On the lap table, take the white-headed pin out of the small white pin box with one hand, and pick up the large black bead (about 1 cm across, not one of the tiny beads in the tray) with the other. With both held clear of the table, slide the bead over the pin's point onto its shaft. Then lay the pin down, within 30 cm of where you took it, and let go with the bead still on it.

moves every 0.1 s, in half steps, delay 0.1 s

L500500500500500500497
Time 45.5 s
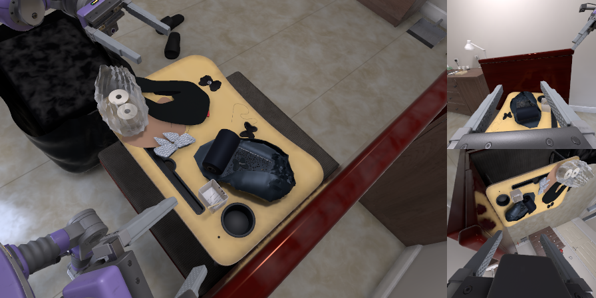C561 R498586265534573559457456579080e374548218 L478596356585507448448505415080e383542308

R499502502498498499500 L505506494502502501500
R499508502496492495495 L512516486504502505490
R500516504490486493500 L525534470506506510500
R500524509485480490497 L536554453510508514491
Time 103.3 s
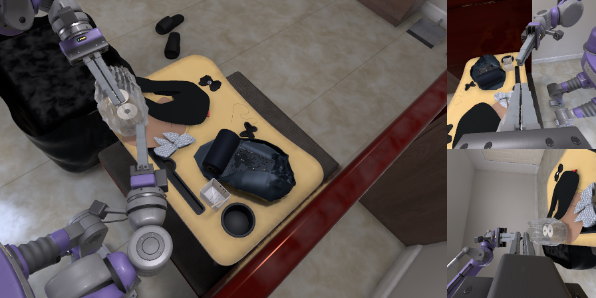C561 R471623325480508598497600492005e441540232 L458623340552557436422502438002e380539301

hold
hold
hold
hold
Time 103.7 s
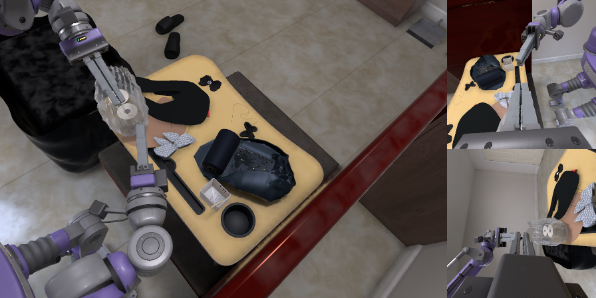C561 R471623325480508598497600492005e441540232 L458623340552557436422502438002e380539301

hold
hold
hold
hold
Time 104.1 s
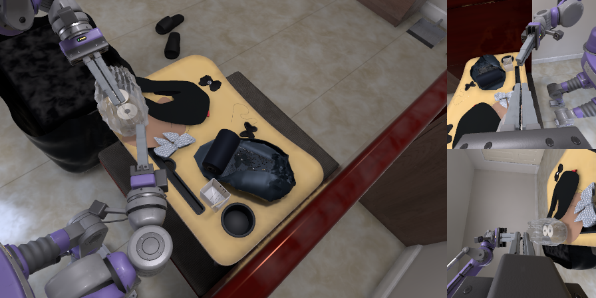C561 R471623325480508598497600492005e441540232 L458623340552557436422502438002e380539301

hold
hold
hold
hold
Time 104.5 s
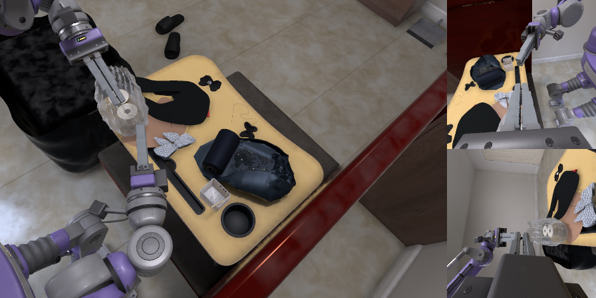C561 R471623325480508598497600492005e441540232 L458623340552557436422502438002e380539301

hold
hold
hold
hold
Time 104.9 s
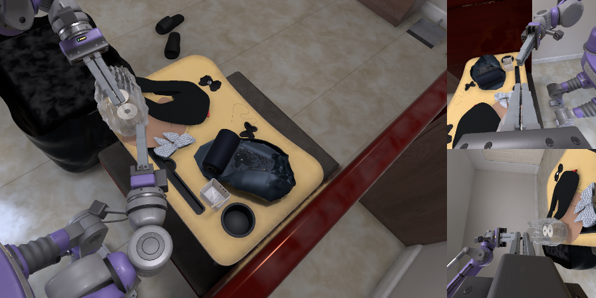C561 R471623325480508598497600492005e441540232 L458623340552557436422502438002e380539301

hold
hold
hold
hold
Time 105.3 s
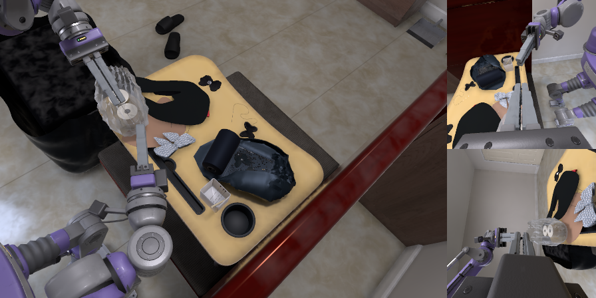C561 R471623325480508598497600492005e441540232 L458623340552557436422502438002e380539301

hold
R496500503502500501500
R494498508
R494498508501500503500
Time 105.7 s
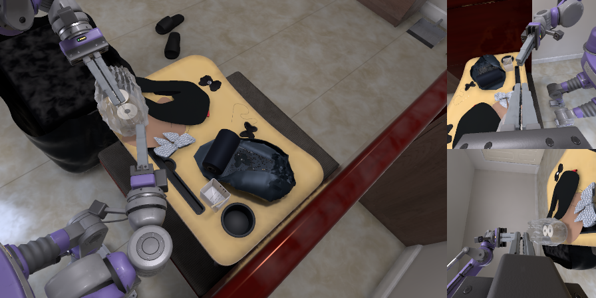C561 R470623326480507598497600492005e441540233 L458623340552557436422502438002e380539301

R495500506501500503500
R495500506502500501500
R495500506
hold
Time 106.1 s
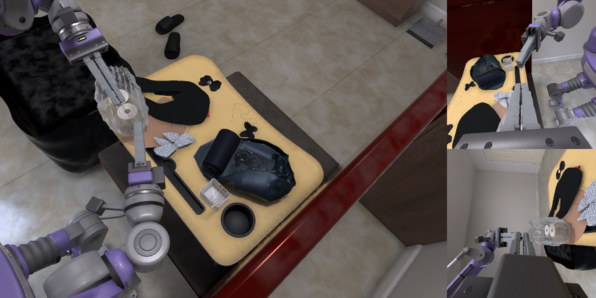C561 R469623327480506598496600493005e441540233 L458623340552557436422502438002e380539301

hold
hold
hold
hold
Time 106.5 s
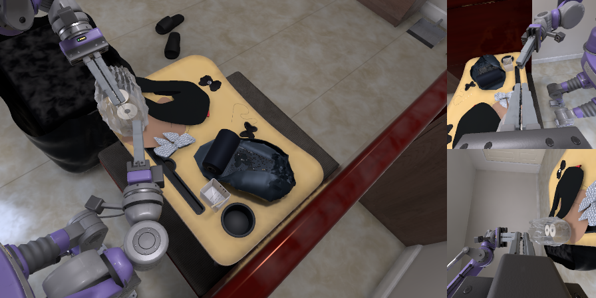C561 R469623328480506598496600493005e441540233 L458623340552557436422502438002e380539301

hold
hold
hold
hold
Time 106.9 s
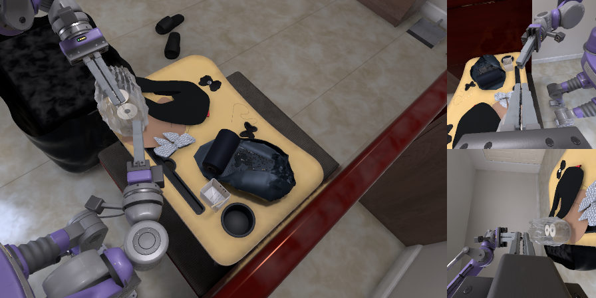C561 R469623328480506598496600493005e441540233 L458623340552557436422502438002e380539301

hold
hold
hold
hold
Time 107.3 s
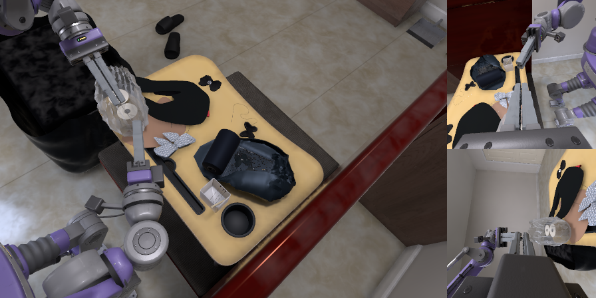C561 R469623328480506598496600493005e441540233 L458623340552557436422502438002e380539301

hold
hold
hold
hold
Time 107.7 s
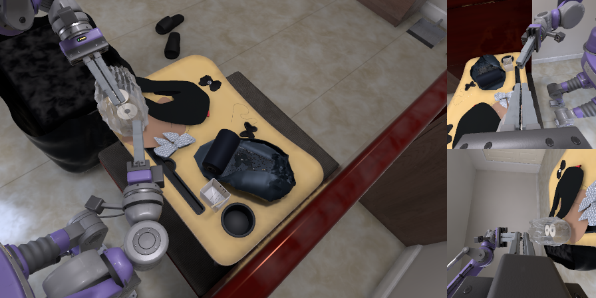C561 R469623328480506598496600493005e441540233 L458623340552557436422502438002e380539301

hold
hold
hold
hold
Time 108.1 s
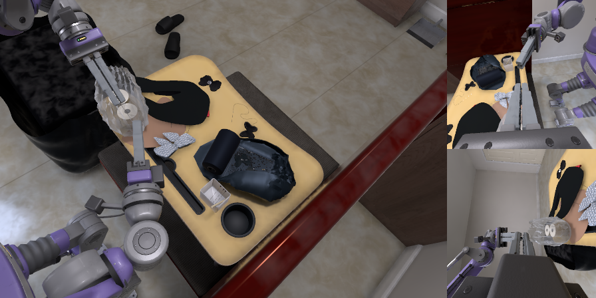C561 R469623328480506598496600493005e441540233 L458623340552557436422502438002e380539301

hold
hold
hold
hold
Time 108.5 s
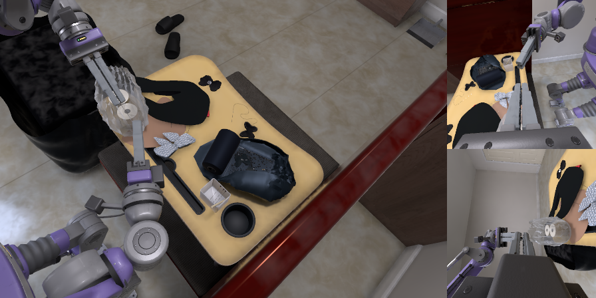C561 R469623328480506598496600493005e441540233 L458623340552557436422502438002e380539301

hold
hold
hold
hold
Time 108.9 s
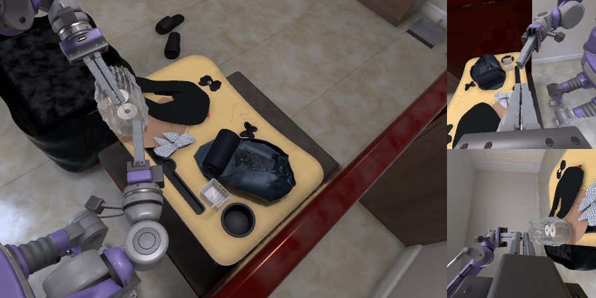C561 R469623328480506598496600493005e441540233 L458623340552557436422502438002e380539301

hold
R499500502
hold
R499500502
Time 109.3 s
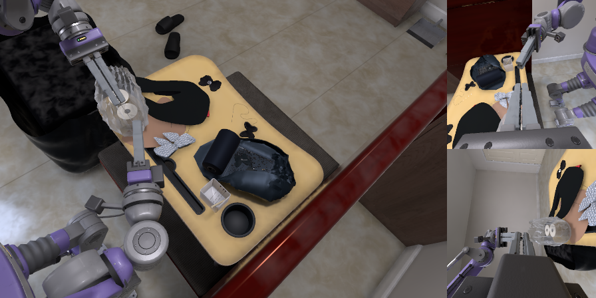C561 R469623328480506598496600493005e441540233 L458623340552557436422502438002e380539301

R499500502
R499500502
R499500502
R499500502
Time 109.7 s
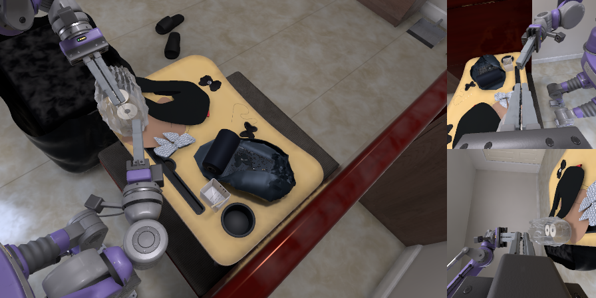C561 R468623328480506598496600493005e441540233 L458623340552557436422502438002e380539301

R499500502
R499500502
hold
hold
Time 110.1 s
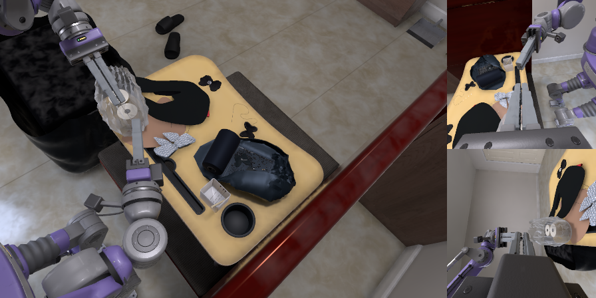C561 R468623329480506598496600493005e441540233 L458623340552557436422502438002e380539301

hold
hold
hold
hold
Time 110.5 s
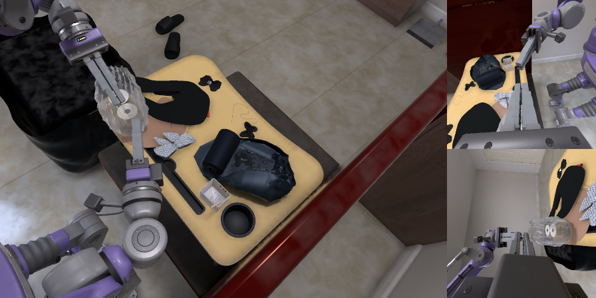C561 R468623329480506598496600493005e441540233 L458623340552557436422502438002e380539301

hold
hold
hold
hold
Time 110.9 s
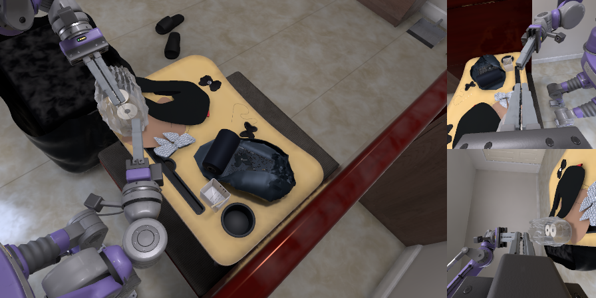C561 R468623329480506598496600493005e441540233 L458623340552557436422502438002e380539301

hold
hold
hold
hold
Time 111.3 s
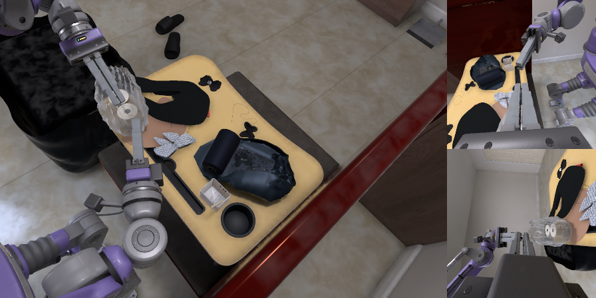C561 R468623329480506598496600493005e441540233 L458623340552557436422502438002e380539301

hold
hold
hold
hold
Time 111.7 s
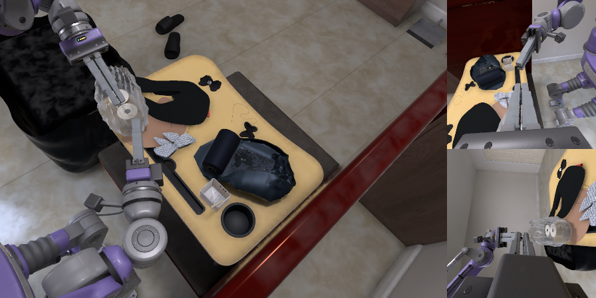C561 R468623329480506598496600493005e441540233 L458623340552557436422502438002e380539301

hold
hold
hold
hold
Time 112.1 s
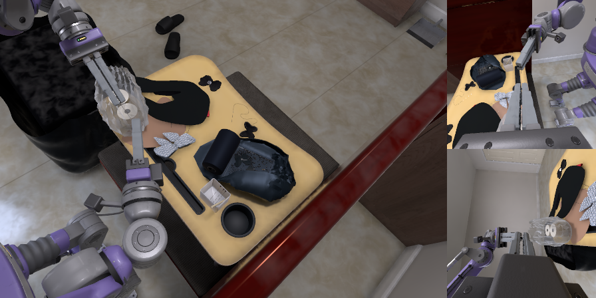C561 R468623329480506598496600493005e441540233 L458623340552557436422502438002e380539301

hold
hold
hold
hold
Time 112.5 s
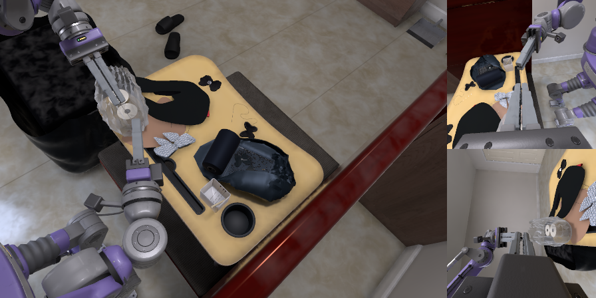C561 R468623329480506598496600493005e441540233 L458623340552557436422502438002e380539301

hold
hold
hold
hold
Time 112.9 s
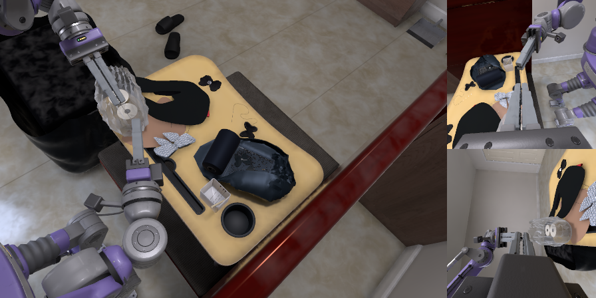C561 R468623329480506598496600493005e441540233 L458623340552557436422502438002e380539301

hold
R499500502
hold
R498500504
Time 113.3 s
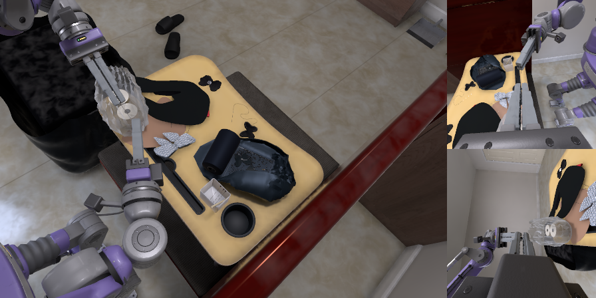C561 R468623329480506598496600493005e441540233 L458623340552557436422502438002e380539301

R498500504
R495500504
R495500506
R495500506
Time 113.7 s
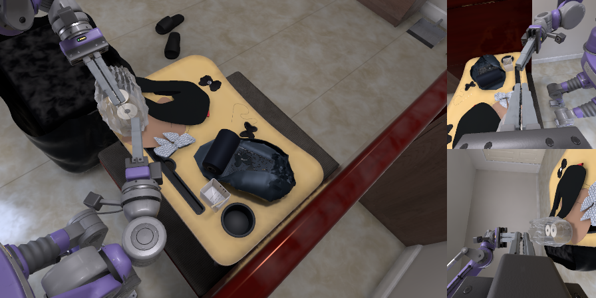C561 R467623330480506598496600493005e441540234 L458623340552557436422502438002e380539301

R495500506
hold
hold
hold
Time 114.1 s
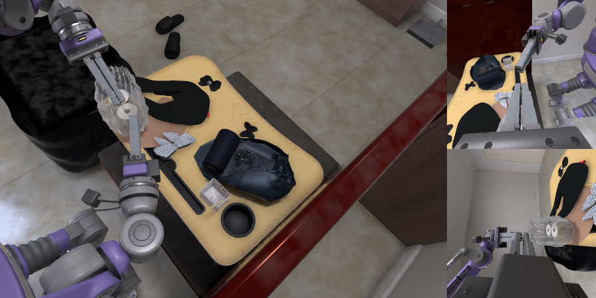C561 R467623331480506598496600493005e441540234 L458623340552557436422502438002e380539301

hold
hold
hold
hold
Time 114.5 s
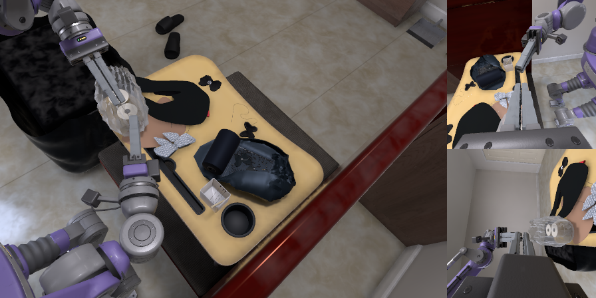C561 R467623331480506598496600493005e441540234 L458623340552557436422502438002e380539301

hold
hold
hold
hold
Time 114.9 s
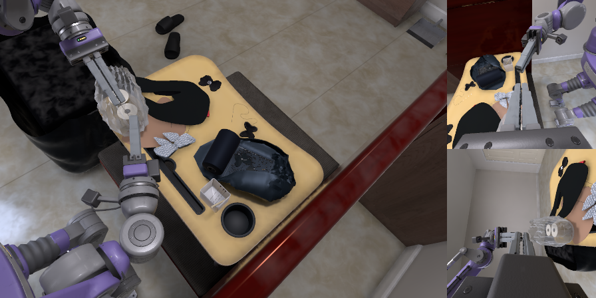C561 R467623331480506598496600493005e441540234 L458623340552557436422502438002e380539301

hold
hold
hold
hold
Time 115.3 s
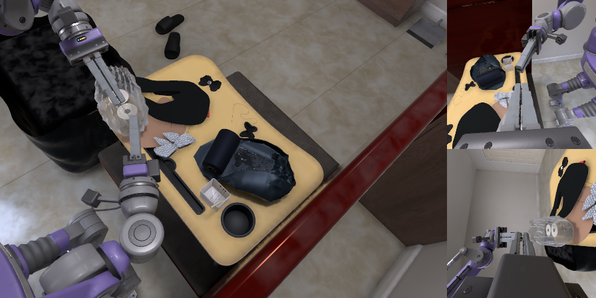C561 R467623331480506598496600493005e441540234 L458623340552557436422502438002e380539301

hold
hold
hold
hold
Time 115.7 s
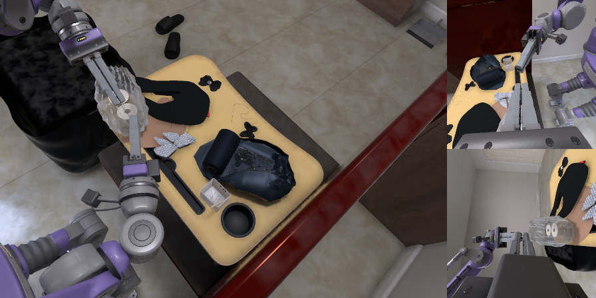C561 R467623331480506598496600493005e441540234 L458623340552557436422502438002e380539301

hold
hold
hold
hold
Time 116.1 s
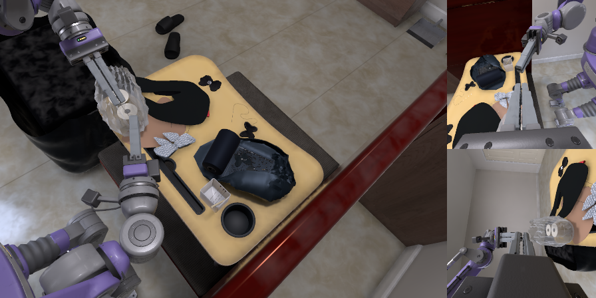C561 R467623331480506598496600493005e441540234 L458623340552557436422502438002e380539301

hold
hold
hold
hold
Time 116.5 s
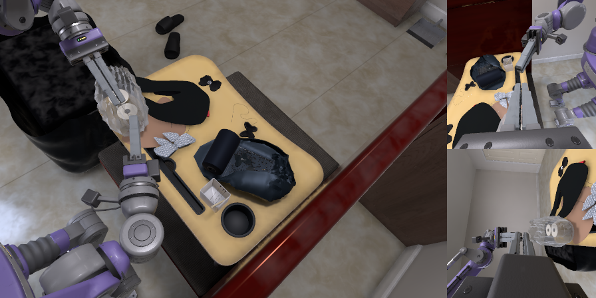C561 R467623331480506598496600493005e441540234 L458623340552557436422502438002e380539301

hold
hold
hold
hold
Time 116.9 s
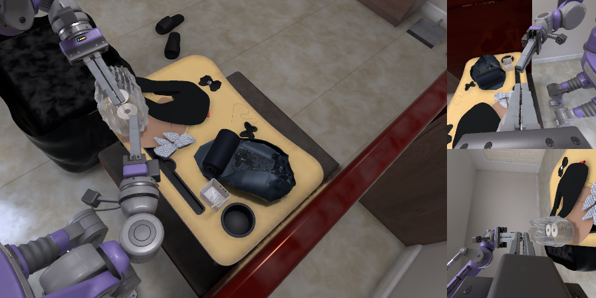C561 R467623331480506598496600493005e441540234 L458623340552557436422502438002e380539301

hold
hold
hold
hold
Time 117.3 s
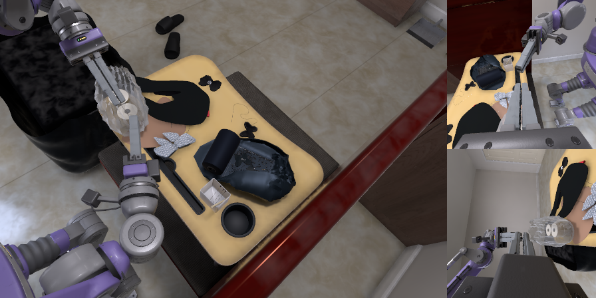C561 R467623331480506598496600493005e441540234 L458623340552557436422502438002e380539301

R498502504
R496502507
R493500510
R491500513
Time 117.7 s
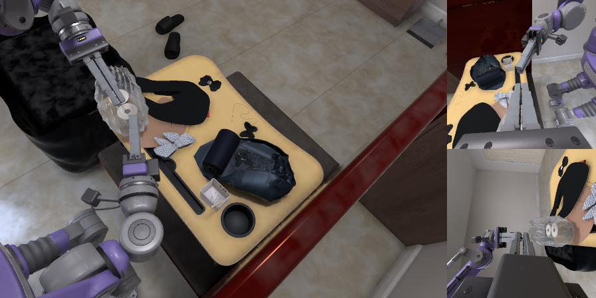C561 R466623332480506598496600493005e441540234 L458623340552557436422502438002e380539301

R488500514
R490502515
R491502513
R492502511500500500519
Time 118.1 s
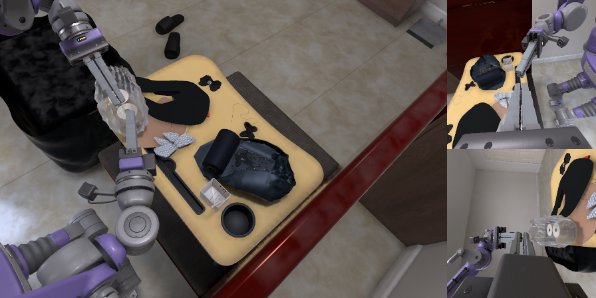C561 R464623335480506598496600493005e441541235 L458623340552557436422502438002e380539301

R495500506
hold
hold
hold
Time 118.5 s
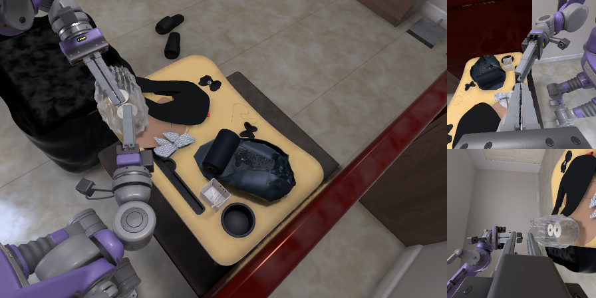C561 R463623336480506598496600493024e441541235 L458623340552557436422502438002e380539301

hold
hold
hold
hold
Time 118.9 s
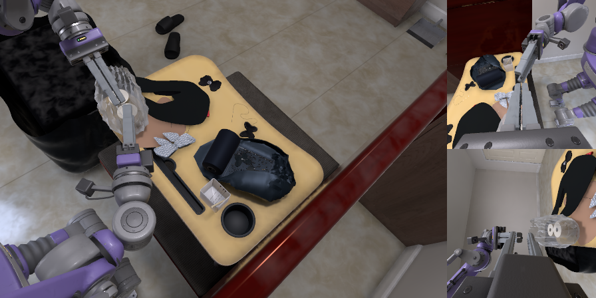C561 R463623336480506598496600493024e441541235 L458623340552557436422502438002e380539301

hold
hold
hold
hold
